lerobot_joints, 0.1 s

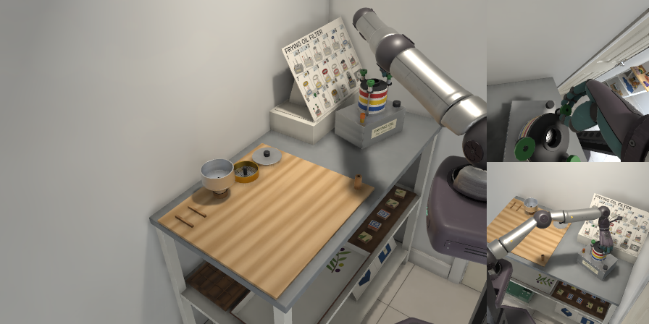R joints 44 76 -53 28 14 87 92, 356 -617 1111, 1 0 -100, -91 -42 0, 17, tips 14 30 124, 25 60 125, 6 64 125, -10 42 56, -22 41 51. Torso joints 835. Base. Camera 198 854 1769, 39 -71 -59, -90 -42 -8
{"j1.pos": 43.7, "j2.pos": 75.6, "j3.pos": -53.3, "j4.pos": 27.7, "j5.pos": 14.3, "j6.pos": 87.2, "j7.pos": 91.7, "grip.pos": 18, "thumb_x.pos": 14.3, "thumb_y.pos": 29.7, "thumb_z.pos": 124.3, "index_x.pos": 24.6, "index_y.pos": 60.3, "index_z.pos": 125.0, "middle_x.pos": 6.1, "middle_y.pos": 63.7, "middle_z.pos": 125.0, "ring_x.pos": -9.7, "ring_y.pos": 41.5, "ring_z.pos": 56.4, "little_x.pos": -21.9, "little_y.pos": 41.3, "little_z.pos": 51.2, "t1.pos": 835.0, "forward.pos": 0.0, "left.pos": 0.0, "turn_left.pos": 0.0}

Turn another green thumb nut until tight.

{"j1.pos": 45.2, "j2.pos": 76.8, "j3.pos": -53.2, "j4.pos": 24.1, "j5.pos": 14.6, "j6.pos": 91.2, "j7.pos": 94.2, "grip.pos": 20, "thumb_x.pos": 14.3, "thumb_y.pos": 27.7, "thumb_z.pos": 124.3, "index_x.pos": 24.6, "index_y.pos": 64.3, "index_z.pos": 125.0, "middle_x.pos": 6.1, "middle_y.pos": 64.7, "middle_z.pos": 125.0, "ring_x.pos": -9.8, "ring_y.pos": 41.7, "ring_z.pos": 56.3, "little_x.pos": -21.3, "little_y.pos": 40.5, "little_z.pos": 51.7, "t1.pos": 835.2, "forward.pos": 0.0, "left.pos": 0.1, "turn_left.pos": 0.0}
